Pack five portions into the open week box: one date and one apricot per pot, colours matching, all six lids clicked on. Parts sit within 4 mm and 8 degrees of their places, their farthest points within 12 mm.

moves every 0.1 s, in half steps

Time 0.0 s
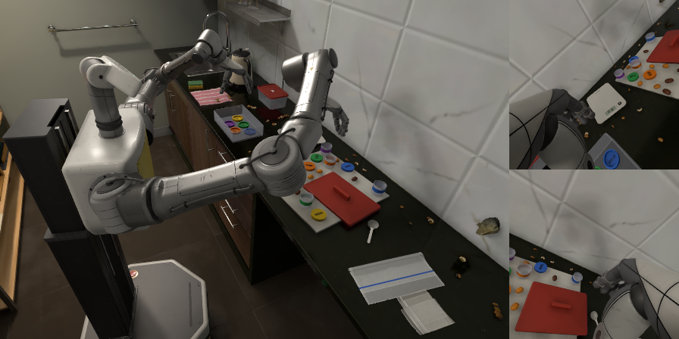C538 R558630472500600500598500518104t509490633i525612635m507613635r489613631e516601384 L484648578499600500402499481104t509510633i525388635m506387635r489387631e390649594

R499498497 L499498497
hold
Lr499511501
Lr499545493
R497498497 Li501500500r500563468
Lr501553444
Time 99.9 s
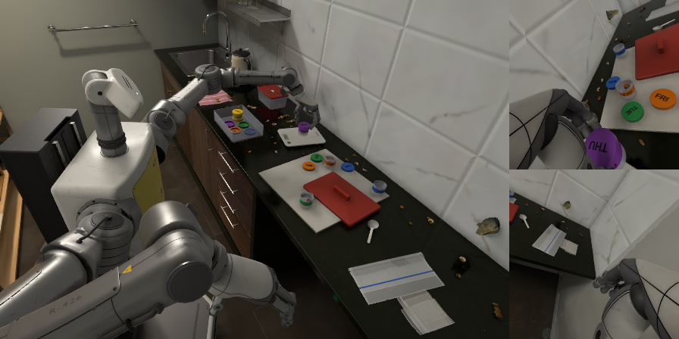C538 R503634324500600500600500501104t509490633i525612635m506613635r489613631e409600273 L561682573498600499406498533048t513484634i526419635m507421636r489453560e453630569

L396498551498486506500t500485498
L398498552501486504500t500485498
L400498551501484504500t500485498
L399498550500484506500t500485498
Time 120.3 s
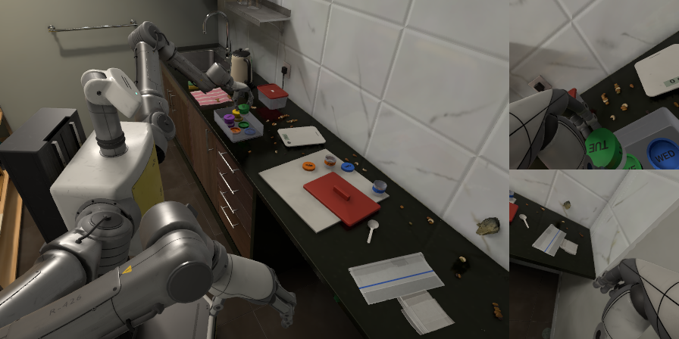C538 R503634324500600500600500501104t509490633i525612635m506613635r489613631e409600273 L492684615511599508419514442048t513484634i526419636m506420636r489454560e402592559

Lt498485498
Lt498485498
L498502499501500498500t498485498
L496518501505498497500t498485498
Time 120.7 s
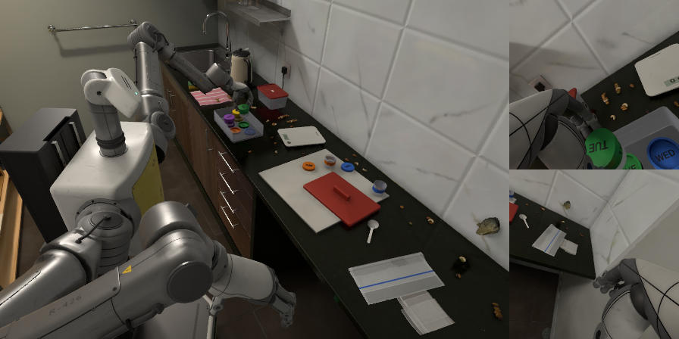C538 R503634324500600500600500501104t509490633i525612635m506613635r489613631e409600273 L492684616511599509420514442048t513484634i526419636m506420636r489454560e401592559

L496536501510498495500t498485498
L498548499t498485498
L501548498t498485498
L501538498t498485498
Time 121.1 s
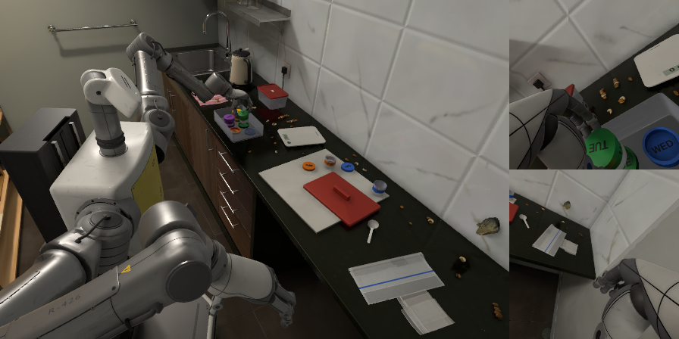C538 R503634325500600500600500501104t509490633i525612635m506613635r489613631e409600273 L491694616513598513420518442048t513484634i526419636m506420636r489454560e397603563

L499528497t498485498m501506499
L497518497t498485498
L496510499t498485498
L494504498t498485498m500506498
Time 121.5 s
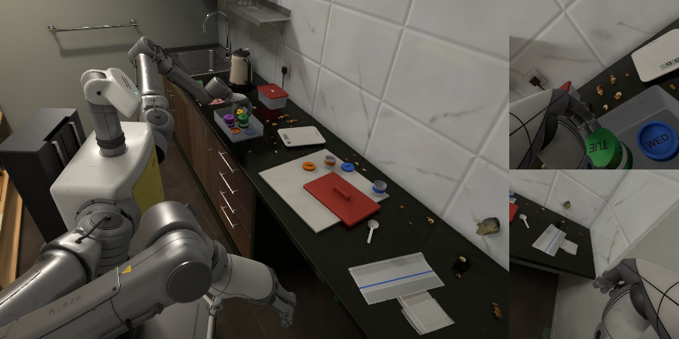C538 R503634324500600500600500501104t509490633i525612635m506613635r489613631e409600273 L491698616513598513420518442048t513484634i526419636m507420636r489454560e397607564

L493502496t498485498
L495502496499500502500t498485498
L501500498t498485498
L501500498499500502500t498485498
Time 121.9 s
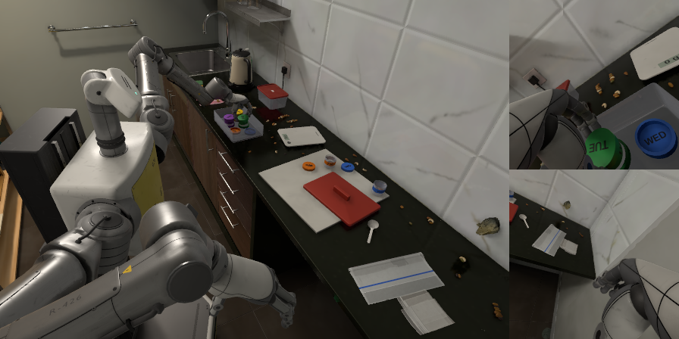C538 R503634324500600500600500501104t509490633i525612635m506613635r489613631e409600273 L491699615512598512420517442048t513484634i526419636m507420635r489454560e397607564

L498498499t498485498
Lt498485498
Lt498485498
Lt498485498
Lt498485498
L499496497t497485498
Lt497485498
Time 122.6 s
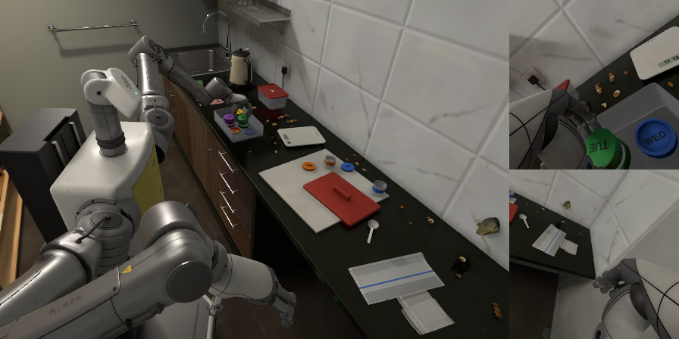C538 R503634324500600500600500501104t509490633i525612635m506613635r489613631e409600273 L491699615512599512420517442048t513484634i526419636m507420635r489454560e397607564

L499496497t497485498
Lt497485498
Lt497485498
Lt497485498
Lt499493499i500504499m500503499
Lt500499500i500501500m500501500
Lt500501500i500499500m500499500
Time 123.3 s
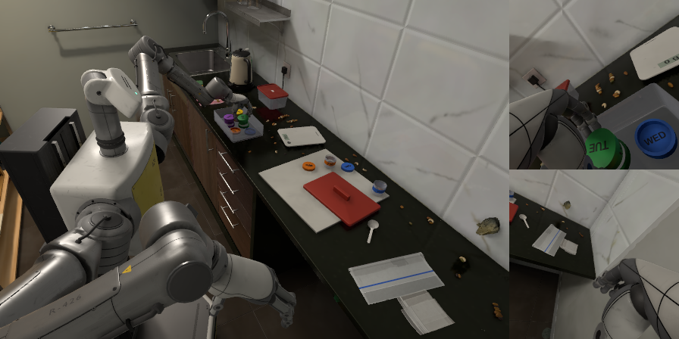C538 R503634324500600500600500501104t509490633i525612635m506613635r489613631e409600273 L491699615512599512420517442050t513486634i526418636m507420636r489454560e398606564

hold
Lt500501500i500499500m500499500
Li500499500m500499500
Lt499504500i500495500m500495500
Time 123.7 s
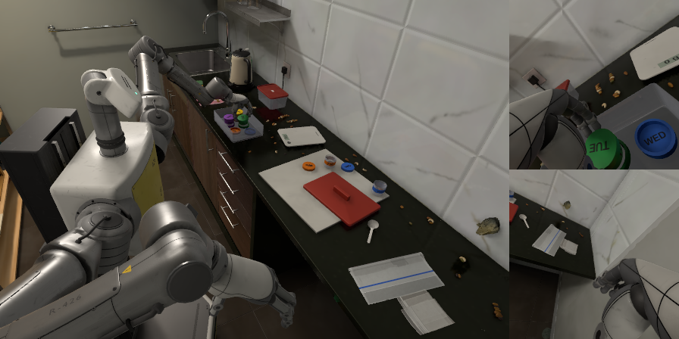C538 R503634324500600500600500501104t509490633i525612635m506613635r489613631e409600273 L491699615512599512420517442053t512487634i526417636m507418636r489454560e398606564

Lt500503500i499494500m500493500r500502505
Lt500501500r500503507
Lt500498500r500502508
L501486496r500501506
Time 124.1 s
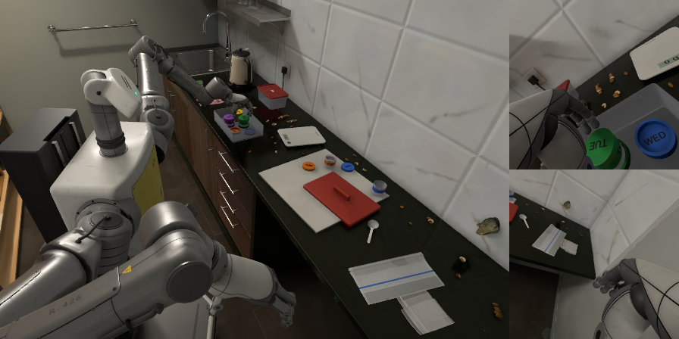C538 R503634324500600500600500501104t509490633i525612635m506613635r489613631e409600273 L491698615512599512420517442061t512488634i525411636m507411636r489456568e398606564

L509464490r500500504
L531452474498500499500t500499500
L560458454497500501500r500500501
L583474436t500501500i500499500m500498500
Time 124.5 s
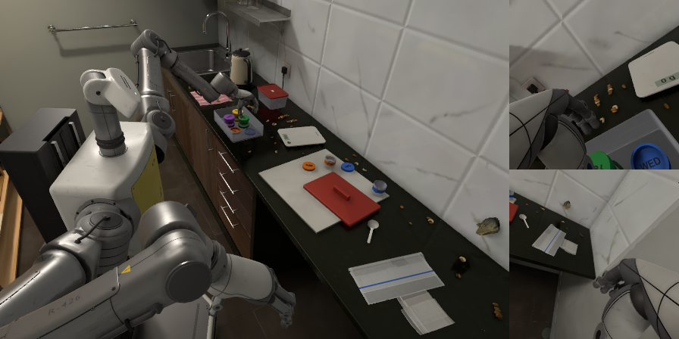C538 R503634324500600500600500501104t509490633i525612635m506613635r489613631e409600273 L500690609511599511420516442060t512487634i525411636m507411636r489457571e402600563

L589490429499500504500
L588494431m500499500
L588498431497500501500
L590496432497500501500
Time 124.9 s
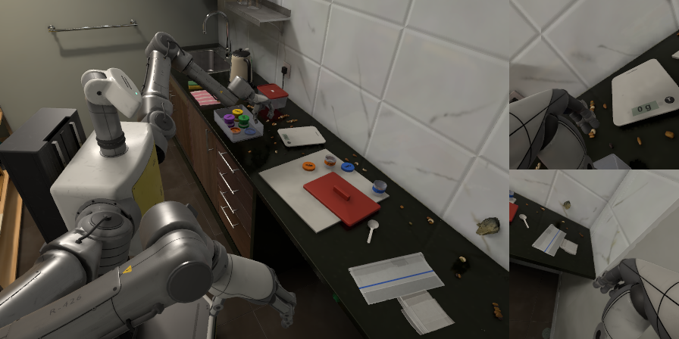C538 R503634324500600500600500501104t509490633i525612635m506613635r489613631e409600273 L519690595509599509420513442062t512488634i525411636m507410636r489457571e413603566

L590496432497500501500
L590496432497502501500
L590496432
L588498431499500502500
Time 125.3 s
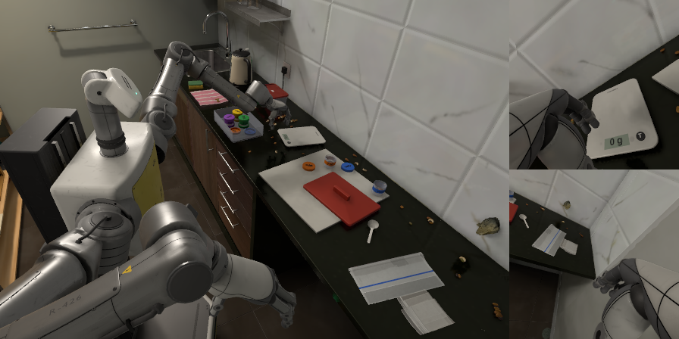C538 R503634324500600500600500501104t509490633i525612635m506613635r489613631e409600273 L538690581508599508419511442062t512488634i525411636m507410636r489457571e427612570

L588498431499500502500
L588498431497500501500
L590496432
L590496434497500501500e598540482
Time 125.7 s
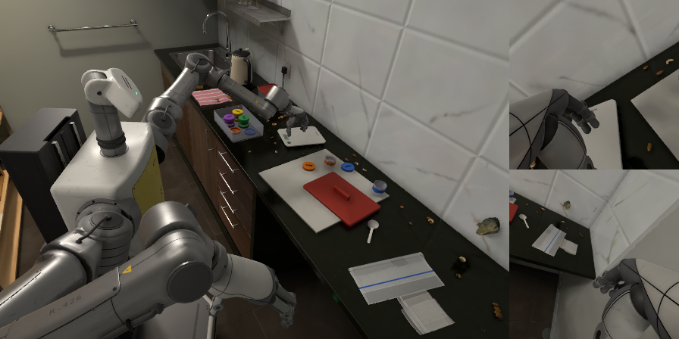C538 R503634324500600500600500501104t509490633i525612635m506613635r489613631e409600273 L557690568506600506419509442062t512488634i525411636m507410636r489457571e445622570

L588496433e596532475
L588496431499500502500
L588498431
L590498432498500499500
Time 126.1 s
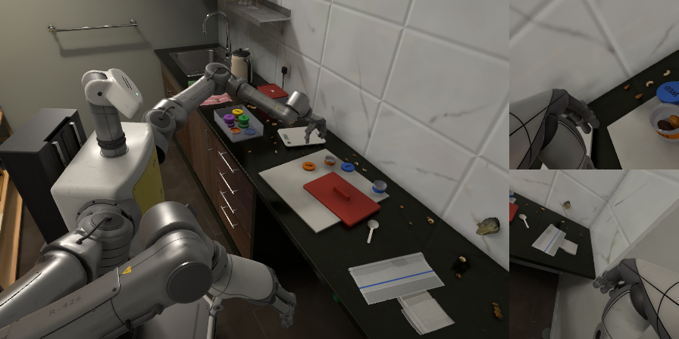C538 R503634324500600500600500501104t509490633i525612635m506613635r489613631e409601273 L576690554504600505419506442062t512488634i525411636m507410636r489457571e465629564

L588498433498500499500
L588498433497500501500
L588498433
L588500433499500502500e590518425
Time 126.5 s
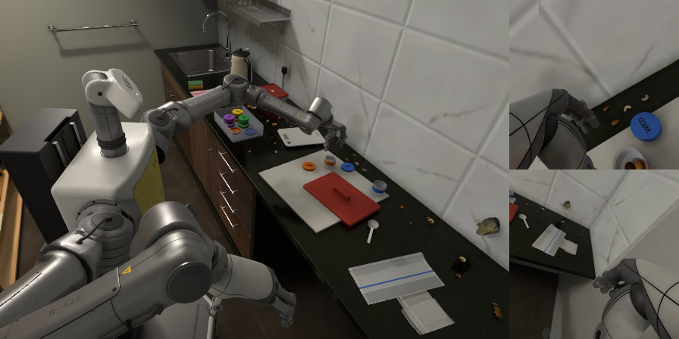C538 R503634324500600500600500501104t509490633i525612635m506613635r489613631e409601273 L595690540503600503419504441062t512488634i525411636m507410636r489457571e484635552

L588504433e590516419
L577510442498500499500
L555522458
L527522479
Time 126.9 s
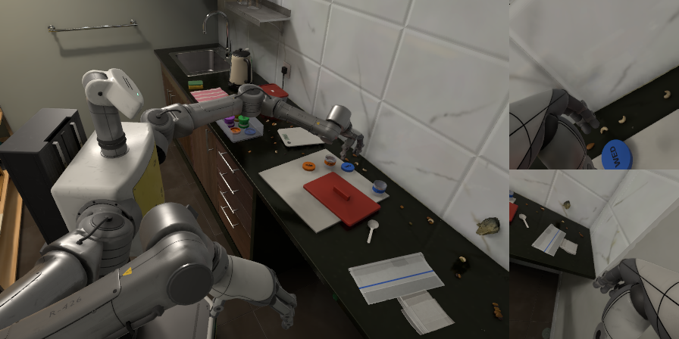C538 R503634324500600500600500501104t509490633i525612635m506613635r489613631e409600273 L609693530502600501419502441062t512488634i525410636m507410636r489457571e499638537

L508512494
hold
hold
hold
hold
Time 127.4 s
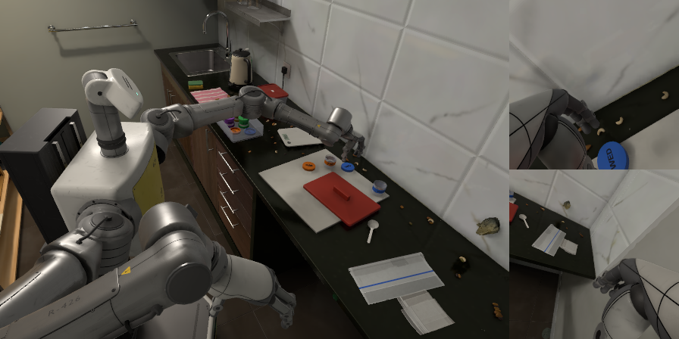C538 R503634324500600500600500501104t509490633i525612635m506613635r489613631e408600273 L610694529503600502419503441062t512488634i525410636m507410636r489457571e500639536

hold
L499500504
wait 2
L497498501
hold
L497502501
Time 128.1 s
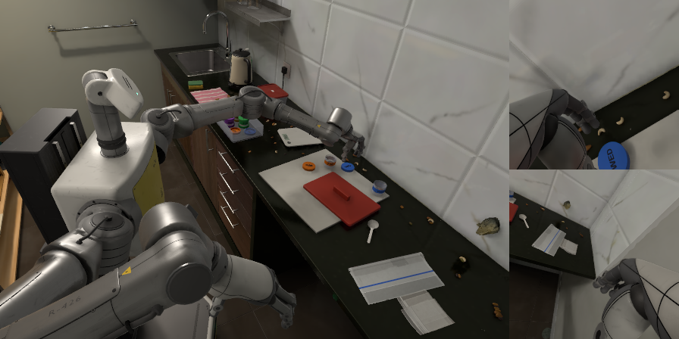C538 R503634324500600500600500501104t509490633i525612635m506613635r489613631e408600273 L610694530503600502419503441062t512488634i525410636m507410636r489457571e500640536

L496518501
L495538503499502502500
L495550503
L497548501500500500500
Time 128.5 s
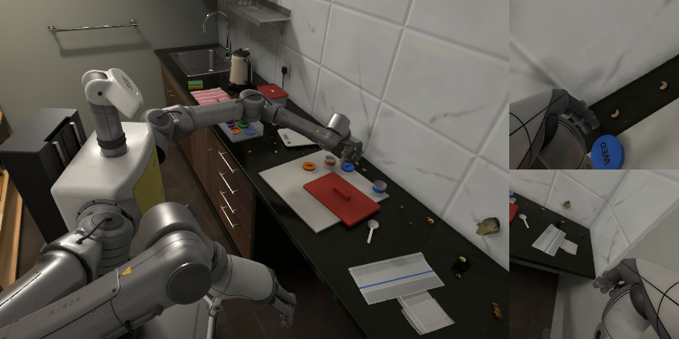C538 R503634324500600500600500501104t509490633i525612635m506613635r489613631e408600273 L609702530502600501418502442062t512488634i525410636m507410636r489457571e500643536

L498538499
L498522499t500498500i500501500m500502500
L497510501t501495500i500505500m500505500
L497504501m500505500
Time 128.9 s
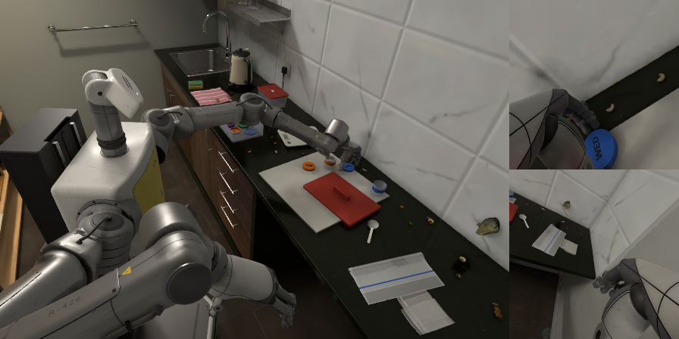C538 R503634324500600500600500501104t509490633i525612635m506613635r489613631e408600273 L609707530502600502419503442057t513486634i525413636m507413636r489457571e500646535

L497502501i500505500m500505500
Lt501496500i500503500
Li500504500m500504500
Lt500498500i500501500m500501500
Lt500494499i500502499m500503499r500500499
Lt501489498i500504499m500504498r500500497
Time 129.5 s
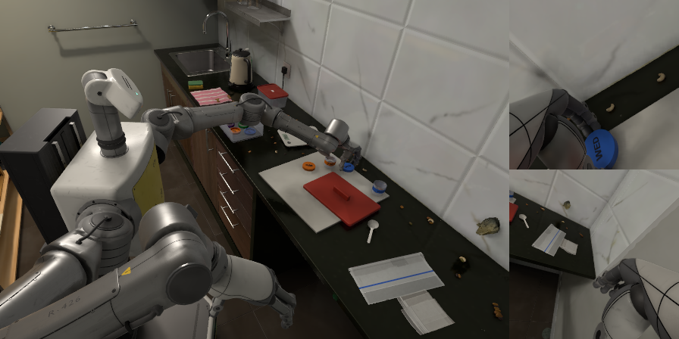C538 R503634324500600500600500501104t509490633i525612635m506613635r489613631e409600273 L609707530502600501419502442052t513486634i525418635m507417635r489457570e500646535

Lt501487498i500505499m500505498
Lt501487499i500505500m500506499r500500497
Lt501488499i499506499r500500497
Lt501488499r500500497
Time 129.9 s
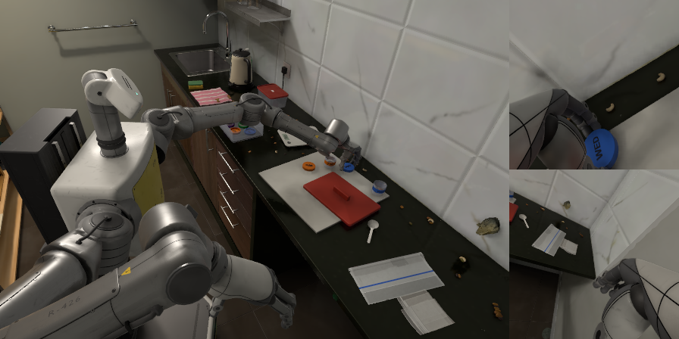C538 R503634324500600500600500501104t509490633i525612635m506613635r489613631e409600273 L609707530502600501419502442050t513484634i526418635m507418635r489457566e500647535

Lt501488499i499506499r500499497
L498496499t501488499r500499497
L498474499499500502500t501488499r500499497
L498444493497500503500t501487499r500499497e510466495
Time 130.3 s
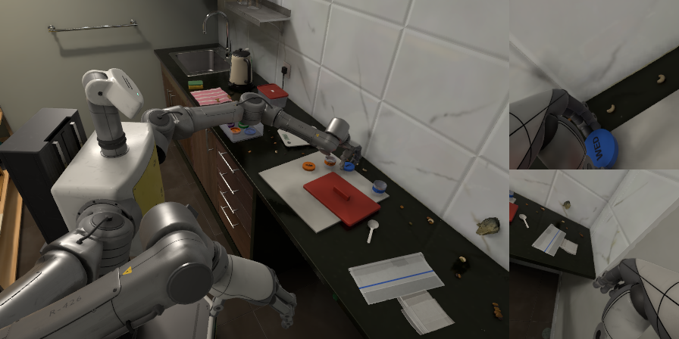C538 R503634324500600500600500501104t509490633i525612635m506613635r489613631e409600273 L609704530501600501419501442050t513484634i526418635m507418635r489455563e500646535

L497422470493500508500t501487499
L496418440492500512500t501487499r500499498
L497440409491502514500t501488499r500498499
L495468394491500514500t501488499
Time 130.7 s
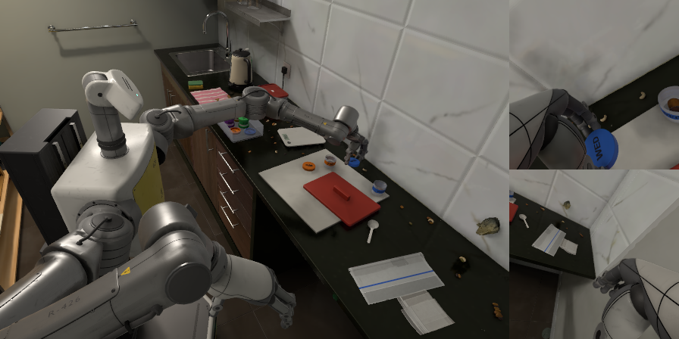C538 R503634324500600500600500501104t509490633i525612635m506613635r489613631e409601273 L609691516493600495419492442050t513484634i526418635m507418635r489453560e504637531

L494488385491500514500t501488499e536490438
L493496389491500514500t501488499e535492435
L495502408492500512500t501487499e532498443
L495508434493500508500t501487499
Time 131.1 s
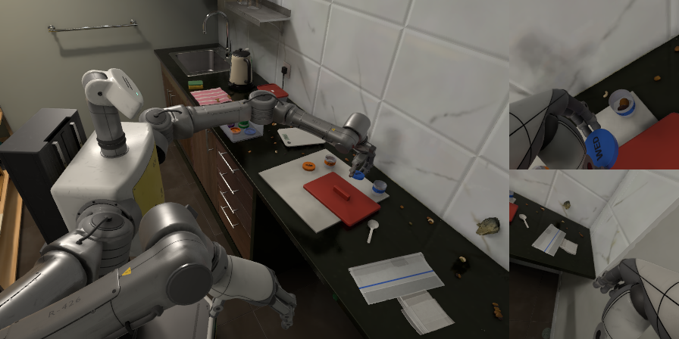C538 R503634324500600500600500501104t509490633i525612635m506613635r489613631e408600273 L608691495484598489420481443050t513484634i526418635m507418635r489453560e510636520

L496506465t501488499
L497502491497500501500t501488499
Lt501488498
Lt501488498
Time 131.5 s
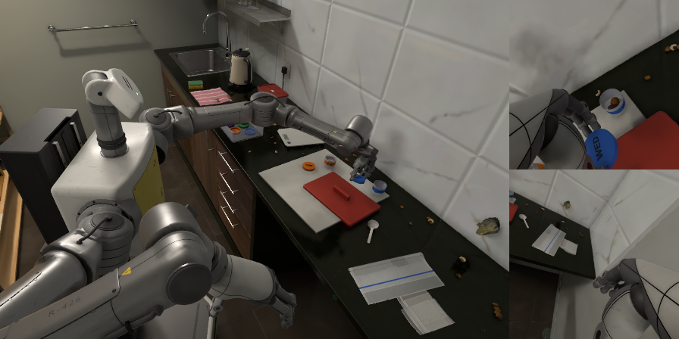C538 R503634324500600500600500501104t509490633i525612635m506613635r489613631e408600273 L608691492483598488420479443050t513484634i526418635m507418635r489453560e511636517

Lt501488499 B501500500
Lt500488499 B508500500
Lt500488499 B520500500
Lt500487499 B533500500
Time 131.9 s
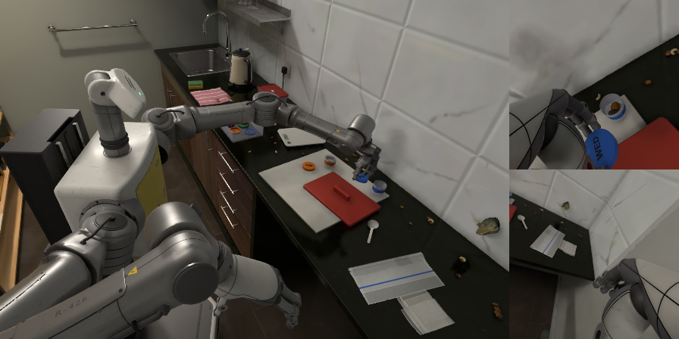C538 R507634324501600500600499501104t509490633i525612635m506613635r489613631e412600273 L612690492484598488420480443050t513484634i526418635m507418635r489453560e515637517

Lt500487499 B542500500
Lt500487499 B545500500
Lt500488498 B541500500
L491492503500500500500t500488498 B530500500
